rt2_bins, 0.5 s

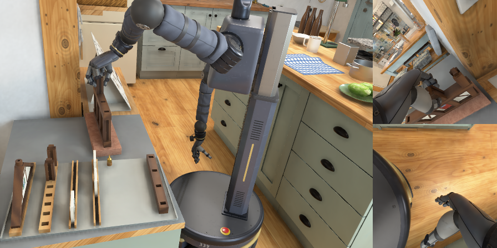R 121 -309 288, -65 17 -74, 69 -29 -67, 96, tips 15 -12 123, 21 106 124, 4 106 125, -13 107 122, -28 104 102. L 524 246 914, 2 4 -100, -83 -56 -4, 23, tips 14 -28 124, 24 -66 125, 6 -66 126, -10 -43 56, -22 -42 51. Base. Camera -10 1325 1413, 14 -87 -48, -97 -22 12

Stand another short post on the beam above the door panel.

0 128 128 128 128 128 128 0 128 128 128 128 128 128 128 128 128 128 128 128 128 128 128 128 128 128 128 128 128 154 129 136 128 128 122 128 128 121 128 128 130 132 128 128 130 128 128 128
